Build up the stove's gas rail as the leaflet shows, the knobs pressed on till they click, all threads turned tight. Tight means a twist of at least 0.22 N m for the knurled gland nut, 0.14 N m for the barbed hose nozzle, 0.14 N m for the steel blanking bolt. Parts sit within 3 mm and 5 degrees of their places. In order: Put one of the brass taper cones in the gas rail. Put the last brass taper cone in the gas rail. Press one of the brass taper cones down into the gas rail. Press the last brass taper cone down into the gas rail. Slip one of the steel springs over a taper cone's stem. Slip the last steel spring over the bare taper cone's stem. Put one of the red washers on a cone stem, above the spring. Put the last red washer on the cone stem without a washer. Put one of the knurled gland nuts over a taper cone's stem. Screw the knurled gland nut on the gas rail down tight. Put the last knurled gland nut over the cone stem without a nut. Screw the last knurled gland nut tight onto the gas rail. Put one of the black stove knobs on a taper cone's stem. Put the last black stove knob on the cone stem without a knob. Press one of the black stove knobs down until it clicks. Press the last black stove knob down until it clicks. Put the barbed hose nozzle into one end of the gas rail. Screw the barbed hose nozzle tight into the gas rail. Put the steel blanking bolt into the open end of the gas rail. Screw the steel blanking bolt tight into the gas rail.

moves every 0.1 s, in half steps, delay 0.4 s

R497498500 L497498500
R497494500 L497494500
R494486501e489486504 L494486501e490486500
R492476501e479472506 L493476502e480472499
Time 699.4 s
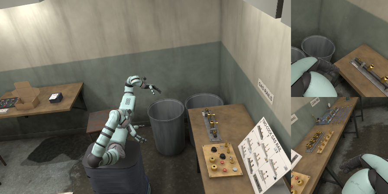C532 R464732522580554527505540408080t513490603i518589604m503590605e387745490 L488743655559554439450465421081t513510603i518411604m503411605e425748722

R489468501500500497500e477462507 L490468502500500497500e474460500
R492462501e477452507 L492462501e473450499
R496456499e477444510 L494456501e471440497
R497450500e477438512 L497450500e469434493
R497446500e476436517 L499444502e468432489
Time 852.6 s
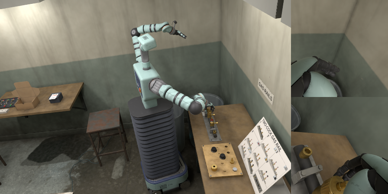C532 R590800645500600500593499536029t510517604i519559605m502560605e551730568 L564671756576553463480464409081t513510603i518411604m503411605e455649772

R498496493499538502500t513546474i498469485m502480492
R498498493499538502500
R498498493498538499500
R496496492498538499500t516546474i498469485
R498498490499526502500
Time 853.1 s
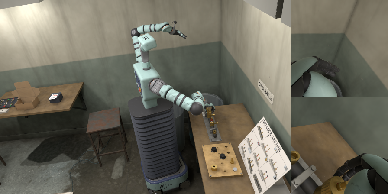C532 R590800645500600501600500502029t508517604i519559605m502560605e552735572 L564671757576553463480464409081t513510603i518411604m503411605e455650772

hold
Rt519547473m501479491
hold
hold
R496498492499514502500e507498511
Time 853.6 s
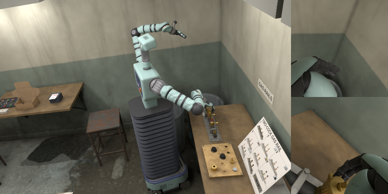C532 R590800645501600500597499476029t506517604i519558605m503561606e554741578 L564671757576553463480464409081t513510603i518411604m503411605e455650772

R496498492499526502500
R496498492500532500500t519547472
R494498488499530502500t502544475i497471486m499481492
R484496487500520503500t492516491i499477488
R476494491t492502503i499477488m500484494
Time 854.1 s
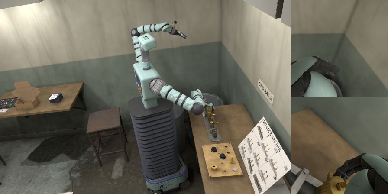C532 R591800645501600500596499471029t512518604i519558605m505561606e555741579 L564671757576553463480464409081t513510603i518411604m503411605e455650772

Rt493503502i499475488m500484494
Rt494505499
Ri499473486
Rt494505497i499473485
hold
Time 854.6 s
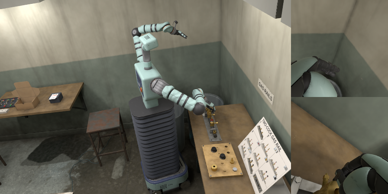C532 R593800644501600500589499455000t524555589i517549603m504551603e556743582 L565671756576553463481464409081t513510603i518411604m503411605e455650772

Rt493499501i499478488m503488495
R493494499500500500500t492493504i500483491m503491496
Rt491487508i499488494m502493497
R489494501500500500500t491482510i499495498m501497499
Rt490477512i499501500m501500500
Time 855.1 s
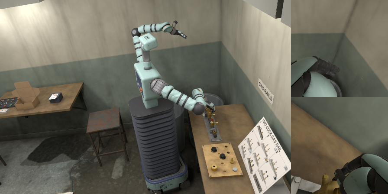C532 R593800644502600500589499455000t525556590i517550604m501550604e556742582 L565671756576553463480464409081t513510603i518411604m503411605e455650772

Rt491472512i501504501m500502500
Rt491481509i501500500m500499500
R487494503t493495503i500489495m500494497
R486482501500498503500t494502499i500483493m501491496
R486470501t493498502i500488496m500494498
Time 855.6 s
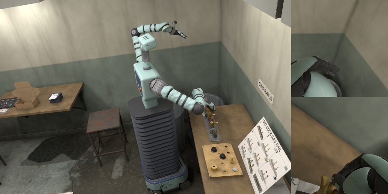C532 R593799644503600500589498454000t523547595i516550604m504550605e556742582 L564671756576553463480464409081t513510603i518411604m503411605e455650772

R487466503500498503500t493495503i501493498m500496499
R492468504t493494503i502497499m500498499
R499472502499500504500t493494503i502497500m500501501
R503480500t493488506i502505502m500502502
R503490500t493492505i501501502m500499502
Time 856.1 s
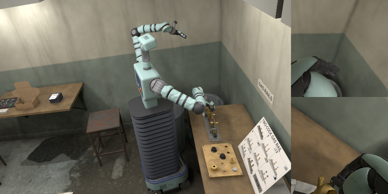C532 R592795644502600500589499454000t521543598i515546603m504546603e556741582 L564670756576553463480464409081t513510603i518411604m503411605e455650772

Ri500499501m500498501
Rt498502501m500496500
Rt499503501i500495500m500496500
Rt500504500i500495500
Ri500495500
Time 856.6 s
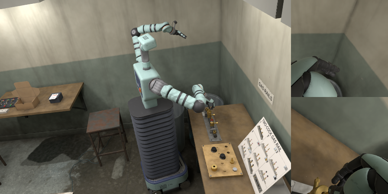C532 R593791644499600500589500454003t514532604i518549605m504546605e558738582 L564671756576553463480464409081t513510603i518411604m503411605e455649772

Rt501505499i500497499
R498498499500494500500t500503499i500500499m500501500
R497496500501478498500t500492500i500510500m500511501
R494496501501462498500t500478501i501520501m500521501
R494496501500450500500t500473500i500525500m500523500
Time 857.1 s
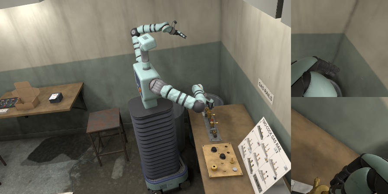C532 R592790644499600500589500454000t513535605i518544606m504542605e558738582 L564670756576553463480464409081t513510603i518411604m503411605e455649772

R496498499500440500500m500518499
R496498499501434498500m500511499
R494498501501430498500
R494498501500428500500
R494496501502428501500
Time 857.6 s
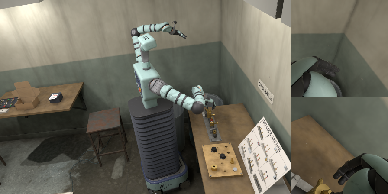C532 R592790644500600500599500485036t513515605i518564606m504563606e555736576 L564670756576553463480464409081t513510603i518411604m503411605e455649772

R494496501502428501500e490454477
R496496502500434500500
R496496502502444501500
R497500500502460501500
R497510500500480500500
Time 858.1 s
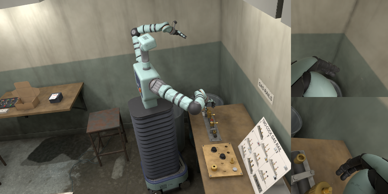C532 R591791644500600500587500550050t512508604i518571605m504570605e549728565 L564671756576553463480464409081t513510603i518411604m503411605e455649772

R496518499
R497520500
R497520500
R498522499
R498520499
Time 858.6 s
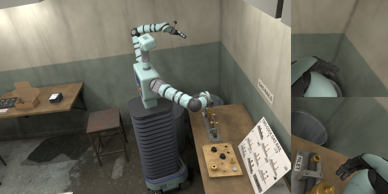C532 R590793645500600500562500578050t512508604i518571605m504570605e549721563 L564670756576553463480464409081t513510603i518411604m503411605e455650772

R497518500
R497514500
hold
hold
hold
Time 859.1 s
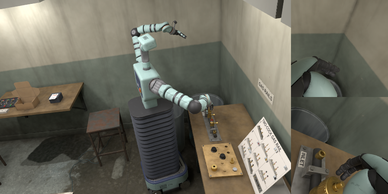C532 R590799645500600500562500578050t512508604i518571605m504570605e549725564 L564670756576553463480464409081t513510603i518411604m503411605e455650772

hold
hold
R499496502
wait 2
Rt500504500i500498500m500498500
Rt500506500i500495500m500495500
Rt500506500
R500498500t500505500i500495500m500495500
Rt500504500i500495500m500495500
Rt500499500i500495500m500495500
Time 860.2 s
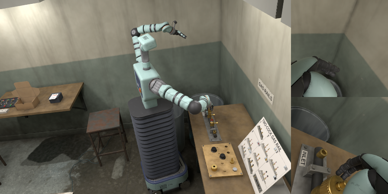C532 R590800645500600500562500578048t512509604i518570605m504570605e549727565 L564670756576553463480464409081t513510603i518411604m503411605e455650772

Ri500495500m500495500
Ri500495500m500495500
Ri500499500m500495500
Rt500507499i500496499m500498499
Rt502527494i499484495m500493497
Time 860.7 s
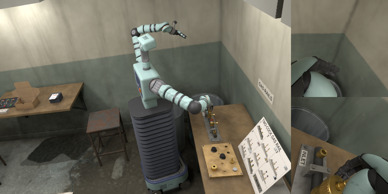C532 R590800645500600500562500578036t513513605i518562605m504562605e549727565 L564670756576553463480464409081t513510603i518411604m503411605e455650772

Rt504542483i499473489m500487494
Rt506547477i499469486m500484493
Rt506545478m501484493
Rt506546477i498467485m501482493
hold
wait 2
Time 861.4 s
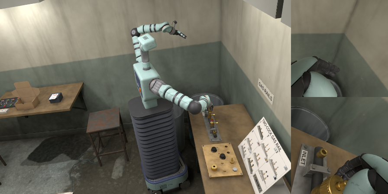C532 R590801645500600500562500578030t513516604i518559605m502558605e549727565 L564670756576553463480464409081t513510603i518411604m503411605e455650772

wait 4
R497496500500502500500
R497496500500514500500
R498496499500526500500
R498496499501532498500
R498498499501534498500
R498496499500534500500
R500496497498532499500t513546476i497470485m502481492
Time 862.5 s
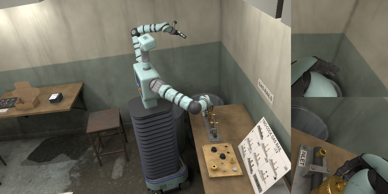C532 R590800645500600500566501575029t512515605i519558605m502557605e549728565 L564671756576553463480464409081t513510603i518411604m503411605e455650772

R501496496498522499500
hold
Rt518547476
hold
Rt520547475
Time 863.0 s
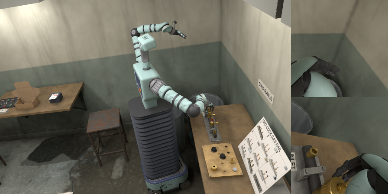C532 R590800645500600500585500552028t504516604i520556605m502559605e547734566 L564671756576553463480464409081t513510603i518411604m503411605e455650772

R502496491500504500500
R502496491500506500500
R503496490499508502500
Rt519548474
R502496491498506499500
hold
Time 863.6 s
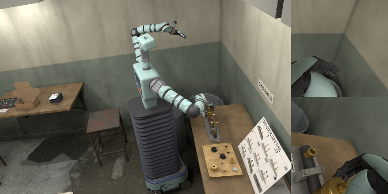C532 R590800645500600501587500549029t504516604i519556605m503559605e547735566 L564671757576553463480464409081t513510603i518411604m503411605e455650772

hold
R503496490500510500500
R503496487500516500500t519548473
R500496490500518500500
R498496496500518500500i499467484m501486493
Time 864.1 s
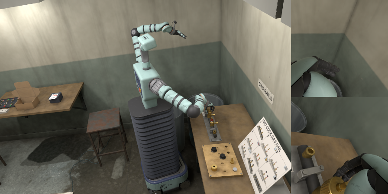C532 R590800645500600500588500547029t507515604i519557605m503558605e547736566 L564671757576553463480464409081t513510603i518411604m503411605e455650772

hold
R496496505500506500500t512547474m501492496
hold
Rt508545475m501498500
Rt506537484i502474490
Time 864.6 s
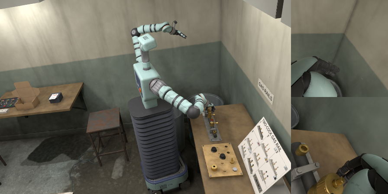C532 R591800643500600500593500537026t514517604i517559605m503552603e546737566 L564670756576553463480464409081t513510603i518411604m503411605e455650772

Rt502513497i501491498m500499500
Rt500499500i500501500m500500499
R496496515t500499500m500501500
Rt501499500i500502500m500502500
Rt501500499i500502500m500503500
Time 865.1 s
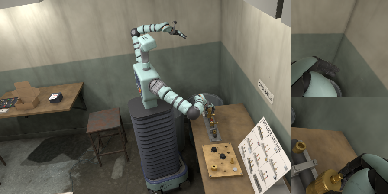C532 R591801641501600500594500534021t517519604i514558605m503547601e546737566 L564670755576553463480465409081t513510603i518411604m503411605e455650772

Rt501497499i500506500m500510501
Rt499492500i502511500m500519503
Rt498489500i502512500m500525503
R496496505500498500500t497493500i503507500m501519502
Rt498498500i502502500m501508501
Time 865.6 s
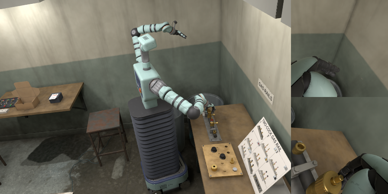C532 R592801642500600500594500534027t516514604i514561605m503548601e546737566 L564670755576553463480464409081t513510603i518411604m503411605e455650772

Rt498501500i501499500m501500501
R497496497
R498482499t499501500
R499468502t500501500
R497458500
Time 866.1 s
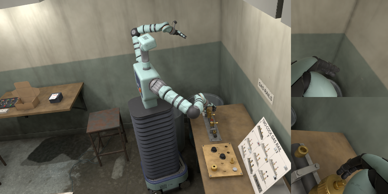C532 R591800644500600500594500534056t514505604i517573605m503574605e546738567 L564671757576553463480464409081t513510603i518411604m503411605e455650772

R498454496
R495454478
R490458456500502500500
R484470428500504500500e461438453
R479482406499506502500
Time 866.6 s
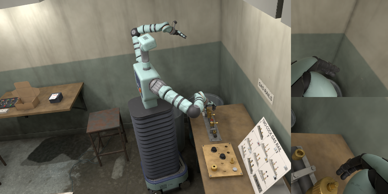C532 R591795643500600500594500535053t513506604i517572605m504572605e547734565 L564671756576553463480464409081t513510603i518411604m503411605e455650772

R478488394499506502500
R479492393500506500500
R479494396500506500500
R481498397
R479500396500504500500
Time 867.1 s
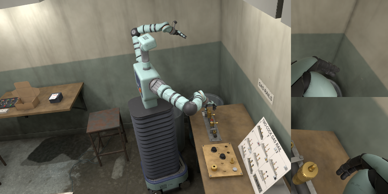C532 R588786628500600500595500532053t513506604i517572605m504572605e538720555 L564670756576553463480464409081t513510603i518411604m503411605e455649772

R479502396500506500500
R479502396499506502500
R479504396499506502500
R481506394500504500500
R481506400500504500500
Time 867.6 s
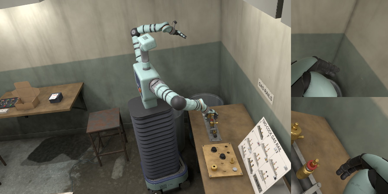C532 R583786599500600500596500528053t513506604i517572605m504572605e521699547 L564670756576553463480464409081t513510603i518411604m503411605e455649772

R484506425500504500500
R489504450
R490502461498502499500
R489502463
R489502460
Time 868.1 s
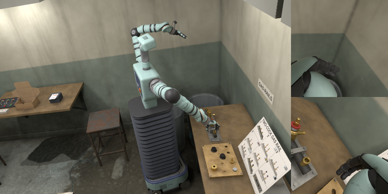C532 R578788570500600500597500523053t513506604i517572605m504572605e513687548 L564670756576553463480464409081t513510603i518411604m503411605e455649772

R488504457500502500500
R488506454
R488508454499502502500
R488508454499504502500
R488508449
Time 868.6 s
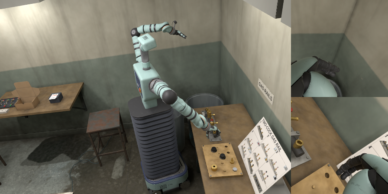C532 R576789557500600500598500521053t513506604i517572605m504572605e509688546 L564670756576553463480464409081t513510603i518411604m503411605e455649772

R488510441500502500500
R488512436500504500500
R485516426498504499500
R484522412498504499500
R486528409497506500500
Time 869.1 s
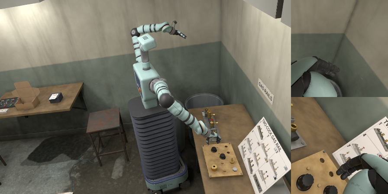C532 R573791543500600500598500519053t513506604i517572605m504572605e504693545 L564670756576553463480464409081t513510603i518411604m503411605e455649772

R489534422497506500500e559548507
R489536444498504499500e536556501
R490532468498504499500e517546498
R493522487
hold
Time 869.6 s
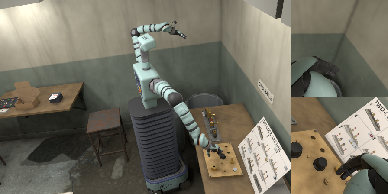C532 R570798521500600501599500515053t513506604i517572605m504572605e519695547 L564670756576553463480464409081t513510603i518411604m503411605e455649772

hold
hold
hold
R499510502
R499522502e504522501
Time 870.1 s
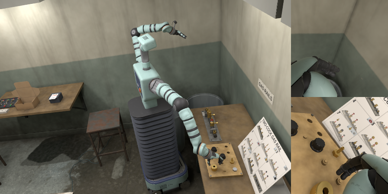C532 R568805512500600500599500513053t513507604i517572605m504572605e525705547 L564670756576553463480464409081t513510603i518411604m503411605e455649772

R499526502e500528497
R499528502e498528496
R496522502
R497516503
R499506502
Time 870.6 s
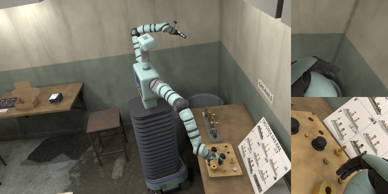C532 R568808513500600500599500512053t513507604i517572605m504572605e526708547 L564670756576553463480464409081t513510603i518411604m503411605e455649772

R499500502
hold
hold
Rt500504500i500497500m500497500
Rt500506500i500495500m500495500
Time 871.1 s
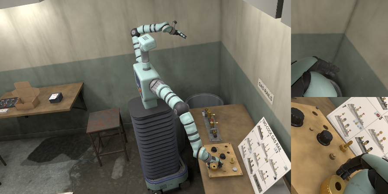C532 R568814513500600500599500512053t513507604i517572605m504572605e526713547 L564670756576553463480464409081t513510603i518411604m503411605e455650772

Rt500506500m500495500
Rt500505500i500495500m500495500
Rt500504500i500495500m500495500
Rt500504500i500495500m500495500
Rt500504500i500495500m500495500
Rt500499500i500495500m500494500
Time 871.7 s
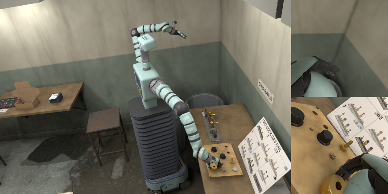C532 R568814513500600500599500512043t513512604i517567605m504567606e526714547 L564670756576553463480464409081t513510603i518411604m503411605e455650772

Ri501500500m500494500
Rt500505499i500497499m500498499
Rt501518497i500491498m500497498
Rt502523495i499488497m500496498
R499494502t501517497i500490498m500496499
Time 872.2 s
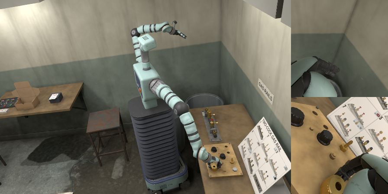C532 R568814513500600500599500512035t513513604i517561606m504560606e526714547 L564670756576553463480464409081t513510603i518411604m503411605e455650772

R500482503t501518496i499488497m500494498
R501466506
R502448517500494500500
R505436532500486500500t501519495i500487497
R508432553500478500500t502522494i500486496m500493498
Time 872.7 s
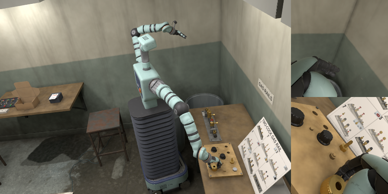C532 R568814513500600500599500512032t513516604i518561605m504561605e526713547 L564670756576553463480464409081t513510603i518411604m503411605e455650772

R513434573502470501500t502525493i499484495m500492497
R516442585502464501500i499483495
R518452592500462500500
R519460598500464500500t502526493m501492498
R520464599503464500500
